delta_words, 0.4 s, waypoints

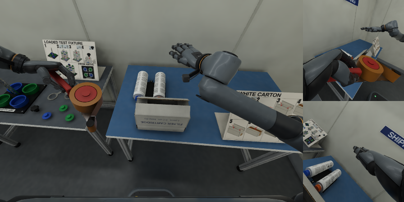R 130 348 452, -10 91 40, -23 -42 88, 28, tips 58 103 74, 33 142 96, 6 153 102, -22 144 97. L -321 351 348, 53 72 -45, -64 -1 -77, 16, tips 17 -30 123, 25 -62 125, 6 -62 124, -14 -60 121. Base. Head 0 52. Camera 1517, 0 78 62, 100 0 0

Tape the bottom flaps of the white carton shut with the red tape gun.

R right 2 down 2 away 2 tipaway 0 close 1i500500500m500500500r500500500 L right 1 away 3 tipaway 0 close 15t505463483i498524489m500510496r500504499 B500500501 E500501
